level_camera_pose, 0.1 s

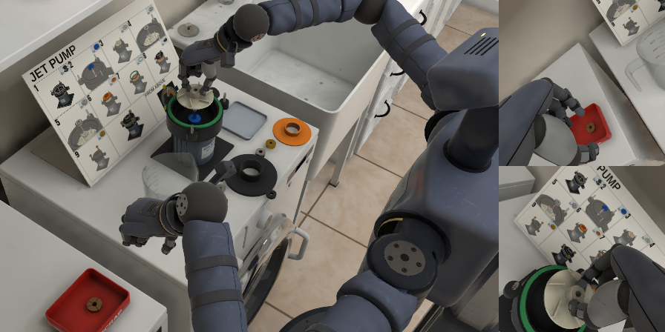R -32 843 962, 0 100 0, -97 0 25, 8, tips 15 31 124, 15 63 125, 7 45 63, -10 43 56, -22 42 51. L -83 843 550, 0 100 0, 87 0 -49, 25, tips 14 -19 125, 15 -74 125, 7 -43 74, -10 -40 66, -22 -39 60. Base. Camera 1059, 8 75 66, 99 -11 0
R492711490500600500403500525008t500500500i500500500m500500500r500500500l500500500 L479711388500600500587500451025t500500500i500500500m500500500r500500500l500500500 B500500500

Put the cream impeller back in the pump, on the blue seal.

R492714490500600500403500525000t502520493i503481493l501499500 L479711388500600500587500451026
